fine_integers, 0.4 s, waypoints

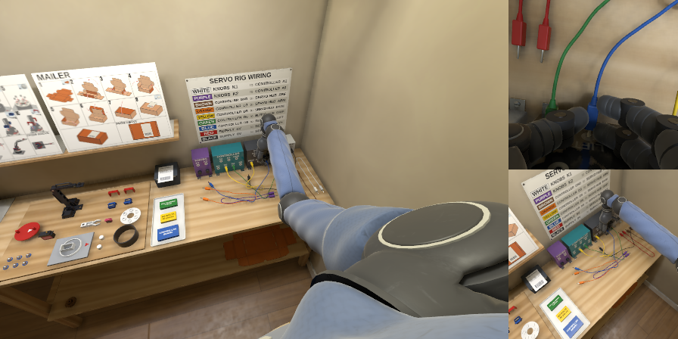R 876 -635 58, -1 0 -100, 24 97 0, 5, tips 0 -16 176, 15 13 177, -15 11 177. Base. Head -34 45. Camera 125 -53 944, 59 -39 -71, -55 -83 0
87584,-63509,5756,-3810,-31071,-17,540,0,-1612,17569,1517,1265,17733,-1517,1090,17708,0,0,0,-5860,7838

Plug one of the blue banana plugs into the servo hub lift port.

88095,-63588,5868,-3797,-31102,-18,0,0,-1091,17362,1517,853,17625,-1517,682,17606,1,-1,0,-5837,7837
